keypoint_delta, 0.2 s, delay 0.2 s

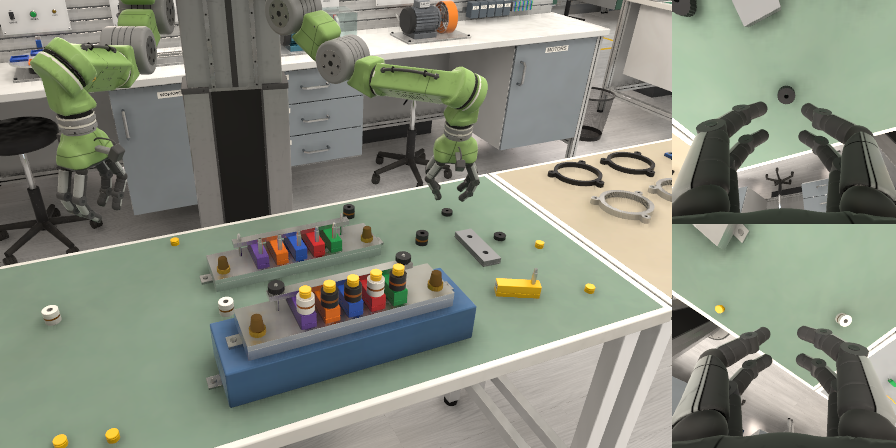R -428 516 906, 1 100 0, -44 0 -90, 29, tips 18 -22 146, 18 23 146, -18 22 146, -18 -23 146. L 262 623 1171, 2 99 15, -100 0 8, 37, tips 18 27 146, 18 -27 147, -18 -26 147, -18 26 147. Base. Camera 680, 0 52 85, 100 0 0

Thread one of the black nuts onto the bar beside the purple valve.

R500500500501501504497501496t500500500i500500500r500500500 L498533502504501499495501500t500500500i500500499m500500500r500500500 B500500500
